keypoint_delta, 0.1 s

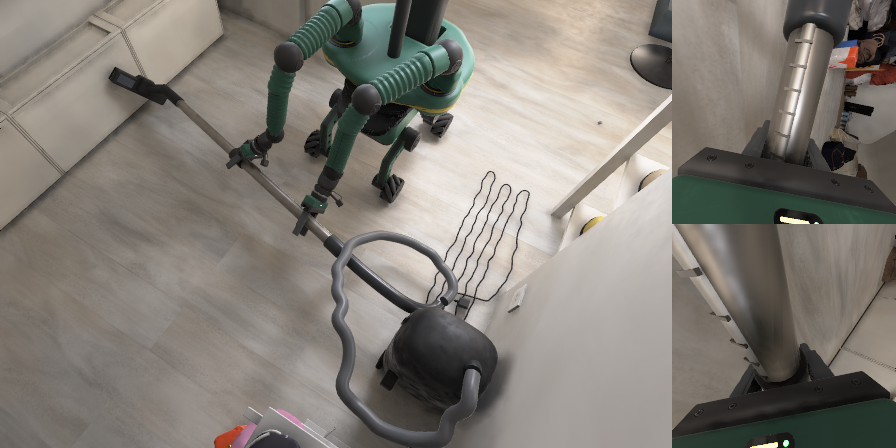R -363 1372 990, -69 72 -4, -59 -60 -54, 55. L -82 1351 673, -46 57 -68, -45 -81 -37, 43. Base. Camera 1514, 4 88 47, 100 -4 0

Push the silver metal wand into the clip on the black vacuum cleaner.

R500462497502501488505505498 L499443497508505500503489489 B500500500
